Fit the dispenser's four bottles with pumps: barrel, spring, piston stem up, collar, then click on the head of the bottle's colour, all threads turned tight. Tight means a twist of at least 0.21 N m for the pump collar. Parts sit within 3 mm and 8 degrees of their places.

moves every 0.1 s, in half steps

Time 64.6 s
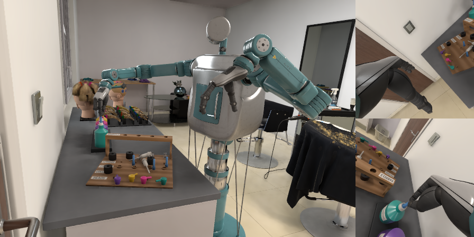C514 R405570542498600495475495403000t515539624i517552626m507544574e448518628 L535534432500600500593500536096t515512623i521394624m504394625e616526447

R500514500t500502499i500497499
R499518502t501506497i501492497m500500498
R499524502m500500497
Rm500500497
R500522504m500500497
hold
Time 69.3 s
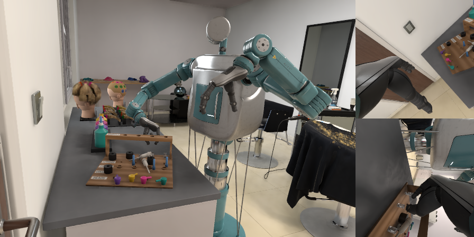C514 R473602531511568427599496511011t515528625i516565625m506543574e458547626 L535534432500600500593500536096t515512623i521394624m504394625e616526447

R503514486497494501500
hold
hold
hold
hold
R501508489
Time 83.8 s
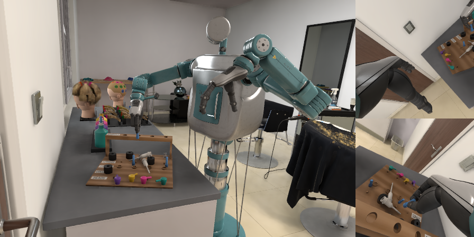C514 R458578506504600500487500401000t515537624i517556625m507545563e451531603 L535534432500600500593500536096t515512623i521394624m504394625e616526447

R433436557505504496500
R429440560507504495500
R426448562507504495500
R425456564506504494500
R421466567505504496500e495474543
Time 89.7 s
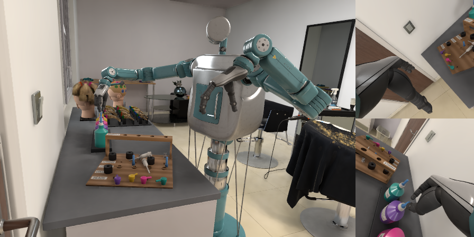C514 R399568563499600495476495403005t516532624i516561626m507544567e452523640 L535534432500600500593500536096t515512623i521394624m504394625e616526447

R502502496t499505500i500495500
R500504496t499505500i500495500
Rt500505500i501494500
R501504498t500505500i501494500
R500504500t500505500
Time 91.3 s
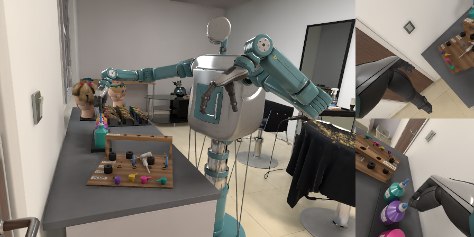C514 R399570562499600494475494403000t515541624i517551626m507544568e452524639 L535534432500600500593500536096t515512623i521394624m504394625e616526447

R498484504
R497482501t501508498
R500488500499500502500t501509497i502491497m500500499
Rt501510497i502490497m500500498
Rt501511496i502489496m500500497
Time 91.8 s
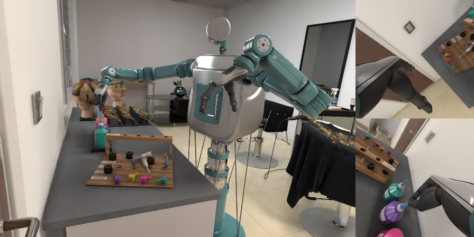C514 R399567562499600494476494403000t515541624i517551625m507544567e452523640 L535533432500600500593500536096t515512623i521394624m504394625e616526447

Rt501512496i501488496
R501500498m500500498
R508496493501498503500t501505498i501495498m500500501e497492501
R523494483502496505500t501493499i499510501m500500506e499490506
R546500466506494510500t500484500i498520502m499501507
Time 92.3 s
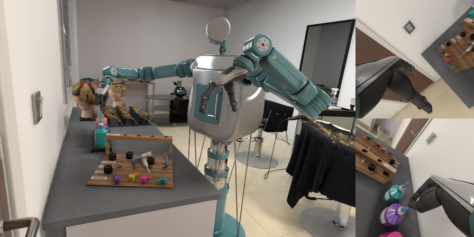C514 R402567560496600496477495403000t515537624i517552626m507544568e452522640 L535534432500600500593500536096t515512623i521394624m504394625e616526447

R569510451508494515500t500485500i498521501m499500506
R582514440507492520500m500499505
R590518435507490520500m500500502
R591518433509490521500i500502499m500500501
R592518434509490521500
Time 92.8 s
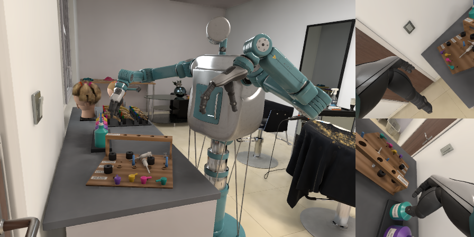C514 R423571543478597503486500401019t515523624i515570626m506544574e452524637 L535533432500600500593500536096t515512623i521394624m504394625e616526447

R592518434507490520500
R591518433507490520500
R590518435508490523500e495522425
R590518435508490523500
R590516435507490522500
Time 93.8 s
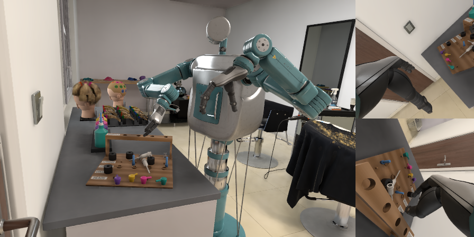C514 R470581507440579508502511401018t515524624i515570625m506544574e457538591 L535534432500600500593500536096t515512623i521394624m504394625e616526447

R551564464505490521500
R524580485503492515500
R507570499502494510500
R502546501
R500524500
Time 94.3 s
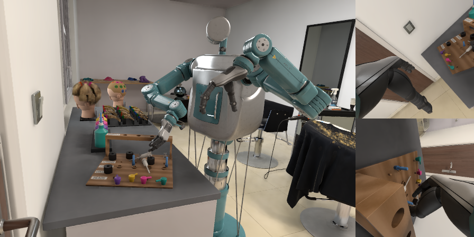C514 R475596504432573507505514401018t515524624i515570625m506544574e465546583 L535533432500600500593500536096t515512623i521394624m504394625e616526447

hold
hold
hold
hold
R500508500
R500518500
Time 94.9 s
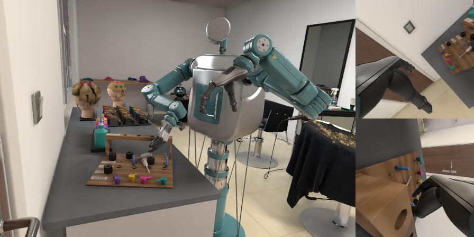C514 R474598504432573507506514401018t515524624i515570625m506544574e465547584 L535534432500600500593500536096t515512623i521394624m504394625e616526447

R500526500e504504497
R500526500t500503500i500498500
R500522500t500505500i500496500
R500520500
Rt500504500i500496500
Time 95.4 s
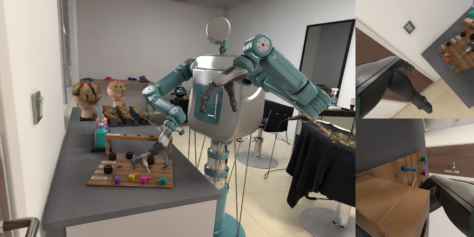C514 R474604504432573507506514401013t515528624i516567625m506544574e466549584 L535534432500600500593500536096t515512623i521394624m504394625e616526447

Rt500504500i500496500
R500500500t500504500i500496500
Rt500504500i500496500
Rt500502499i500498499
Rt501506498i501493498m500500498
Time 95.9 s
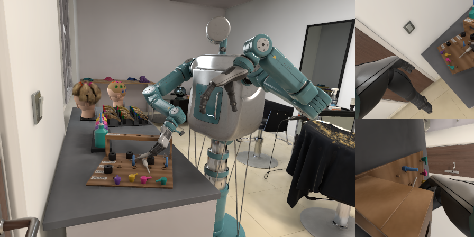C514 R474605504432573506506514401008t515531625i515564626m506544574e466549584 L535533432500600500593500536096t515512623i521394624m504394625e616526447

Rt501511496i502489496m500500497
Rt501512496i502488496m500500497
Rm500500497
Rt501512497i501489497m500500497
R500498500m500500497
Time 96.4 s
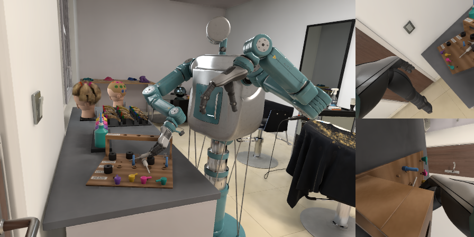C514 R474605504432573507506514401006t515532624i516562625m506544570e466549584 L535534432500600500593500536096t515512623i521394624m504394625e616526447

R500484500m500500497
R500466500t501507498i501493498m500500497
R498438499498506495500t500505499i500495499m500500497
R498414499499510488500m500500497
R495398502499514486500e480458491
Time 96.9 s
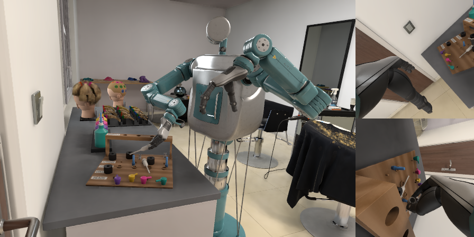C514 R474595504434575508503513401007t515532624i515563625m506544565e464545583 L535534432500600500593500536096t515512623i521394624m504394625e616526447

R489394508498516483500t500507498i501493498e477454497
R476400523496518482500t501508497i502491497m500501499e469458515
R460410540495520479500t501510497i502490497
R445424557493522478500t501511497i502489497
R435438565491522479500t501513496i501488496
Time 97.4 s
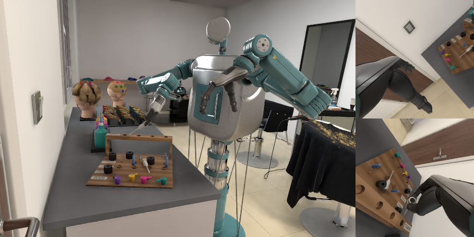C514 R467567512452586514488509401007t515532624i516562625m506545563e455534591 L535534431500600500593500536096t515512623i521394624m504394625e616526447

R430448571491522479500
R430450571492520477500t501513496i502487496
R430450571492520477500
R430450571491522479500e486470590
R428452575491522479500
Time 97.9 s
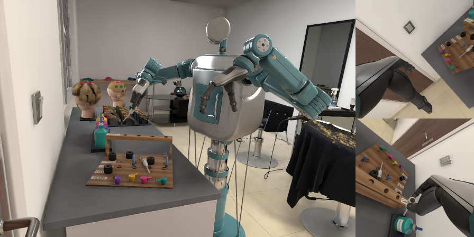C514 R449554532473595513470505405007t515532624i516562625m506545563e449529615 L535534432500600500593500536096t515512623i521394624m504394625e616526447

R427456577491522479500
R426466578491522479500
R424472577488522480500
R423478579487522482500
R424484582487522482500
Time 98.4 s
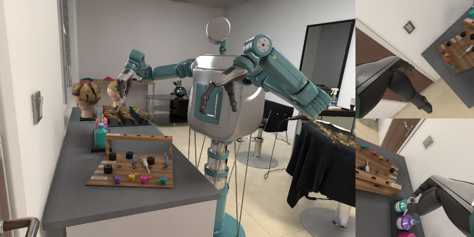C514 R430545553493600506452502412007t515532624i516562625m506545563e452523639 L535534432500600500593500536096t515512623i521394624m504394625e616526447

R423492584485522481500
R423498584484522483500
R423506584484520483500
R423512584483520484500
R423518584483522484500
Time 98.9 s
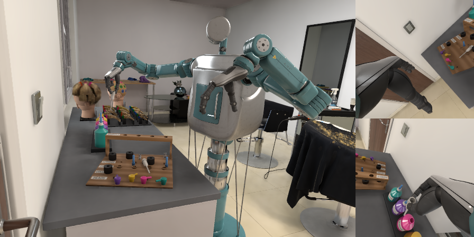C514 R411545575510599490436499423007t515532624i516562625m506545563e460519656 L535534432500600500593500536096t515512623i521394624m504394625e616526447

R424522582483522484500
R426522583484522487500
R427524581484522487500e506494510
R432522577484520487500
R438520569486516488500
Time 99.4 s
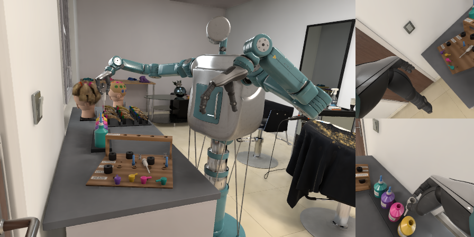C514 R394550595519595473423497436007t515532624i516562625m506545563e463518660 L535533432500600500593500536096t515512623i521394624m504394625e616526447

R457520547491512491500
R474518527496508495500
R490512510
Rt502509498i501492498m500500499
Rt501505499i500496499
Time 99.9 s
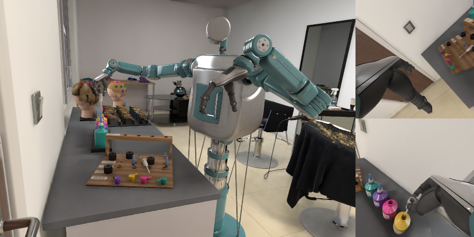C514 R386554604522591466418498442007t515532624i516562625m506545563e461520658 L535534432500600500593500536096t515512623i521394624m504394625e616526447

Rm500499500
Rm500499501
hold
hold
R502512501
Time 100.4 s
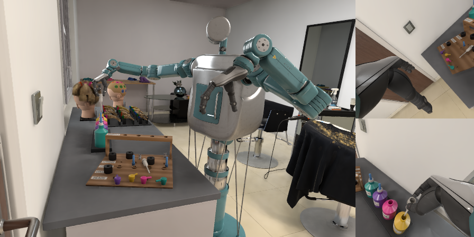C514 R386554604521592466418498442007t516532624i515563625m506544563e461520658 L535534432500600500593500536096t515512623i521394624m504394625e616526447

R503528499502500501500
R503544499504500502500
R503554499
R502560501
R500560500
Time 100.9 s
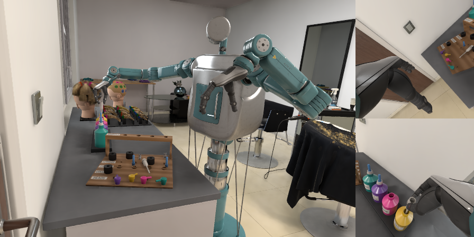C514 R386567604521592467418498442007t516532624i515563625m506544563e462523658 L535534432500600500593500536096t515512623i521394624m504394625e616526447

R500552500
R500544500
R500538500
R500536500
R500532500
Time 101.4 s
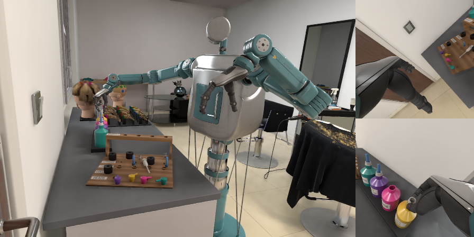C514 R386578604521592467418498442007t516532624i515563625m506544563e462528656 L535534432500600500593500536096t515512623i521394624m504394625e616526447

R500526500502500501500
R500516500
R500506500
hold
hold
Rt500503499i501497499
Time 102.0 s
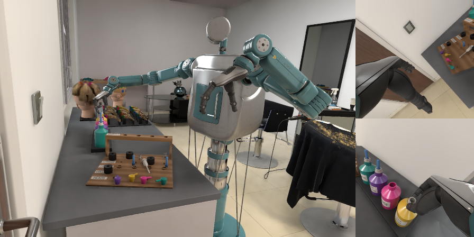C514 R386581604520593468418498442007t516532624i515563625m506544563e462530655 L535534432500600500593500536096t515512623i521394624m504394625e616526447

Rt499500500i500499500
Rt500499500i500501500
Rt500498500i500502500
Rt500498500i500502500
Rt500497500i500503500
Rt500494500i500504500m500499504
Rm500500506
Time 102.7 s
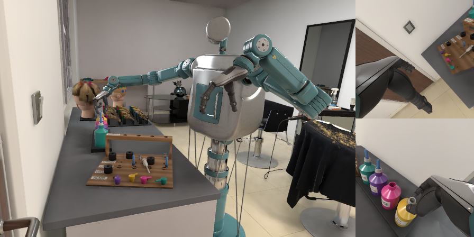C514 R386581604520593468418498442012t515528624i515567625m506544564e462530655 L535534432500600500593500536096t515512623i521394624m504394625e616526447

Rm500500506
Rm500500506
R500494500m500500505
R500486500m500500503
R500478500m500500502
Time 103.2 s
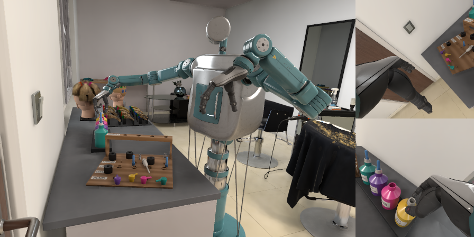C514 R386581604520593468418498442018t515524624i516569625m506543573e462529656 L535534432500600500593500536096t515512623i521394624m504394625e616526447

R500476500
R500482500
hold
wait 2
Rt500499501i500502501m500500501
Rt500491502i501511502m499501510
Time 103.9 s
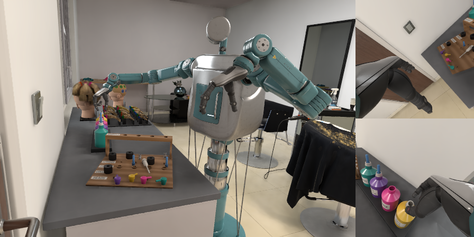C514 R386577604520593468418498442018t515524625i516570626m507543574e462527656 L535534432500600500593500536096t515512623i521394624m504394625e616526447

Rt500479502i504523502m498514535
Rt500470499i504526499m497543547
Rt500473497i506523497m500557537
Ri505514496m502543515
Ri504508498m503524501
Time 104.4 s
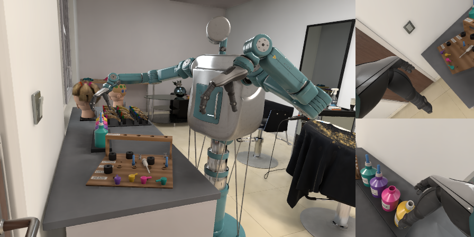C514 R386577604520593468418498442088t515492624i521601626m504590626e462528656 L535534432500600500593500536096t515512623i521394624m504394625e616526447

Rm501511499
hold
hold
R501484498500496500500t500510501i500494501m500492500
R506468492501492503500t500515501i500489501m500487500
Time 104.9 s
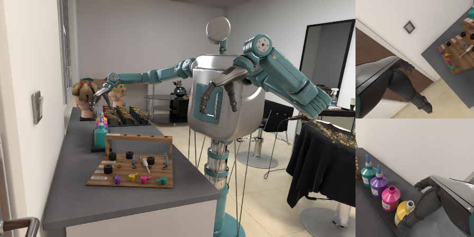C514 R386575604521593468419498441096t515490624i524604625m506604625e462527656 L535534432500600500593500536096t515512623i521394624m504394625e616526447

R522458471503484504500t500515501i500488501m500487501e500478509
R544460447504476505500t500512500i500488500m500487500
R559464427504470505500t500513500i500488500m500488500
R566470420503468506500t500512500i500489500m500488500
R570472415503468506500t500505500i500488500m500490500
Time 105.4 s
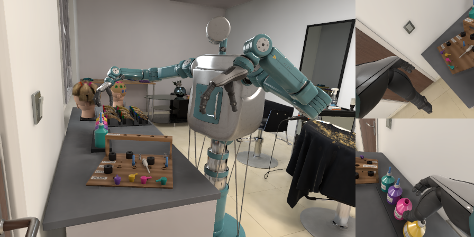C514 R398566589522595477434497425056t515513624i524584625m506583625e462524658 L535534432500600500593500536096t515512623i521394624m504394625e616526447

R572474416504468505500t500503500i500495500m500495500
R570476415503468506500t500502500i500495500m500497500
R570478415503468506500t500501500i500499500
R571482413503466506500t500506499i500496499m500496499
R571488413503466506500t500501500i500499500m500499500
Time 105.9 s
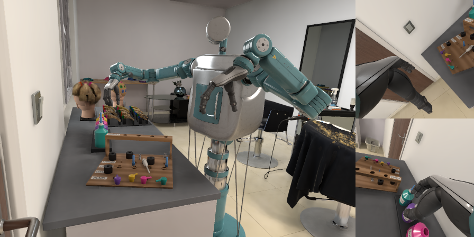C514 R417560566522597487460497409045t515517624i524576625m506576625e458527650 L535533432500600500593500536096t515512623i521394624m504394625e616526447

R573498414503466506500e480514448
R573504414502466508500
R573510414501468507500
R572518416501468507500
R571524418501466507500
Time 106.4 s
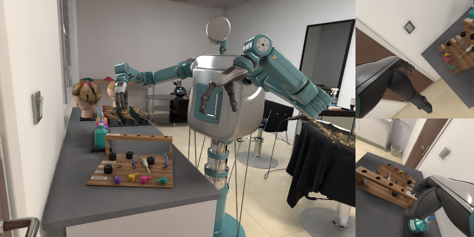C514 R436561544517598496490498401044t515517624i524576626m506576625e453532634 L535534432500600500593500536096t515512623i521394624m504394625e616526447

R571530418500466509500
R569536419498468508500
R568542421498468508500
R567546422498468508500
R567546422498468508500
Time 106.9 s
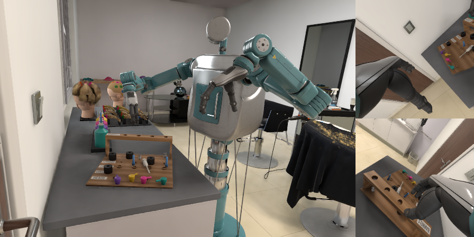C514 R454572522510599500521498402044t515517624i524576626m506576625e453539613 L535534432500600500593500536096t515512623i521394624m504394625e616526447

R568546423498468508500e514516419
R567548425500468509500
R563554429500468509500
R555562436498470508500
R535578460497474505500
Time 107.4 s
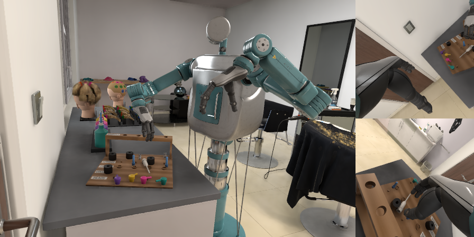C514 R470586502502600502549500413044t515517624i524576626m506576625e460544592 L535534432500600500593500536096t515512623i521394624m504394625e616526447

R516584483497478505500
R504568497496486503500
R502546501497494501500
R500522500
R500506500
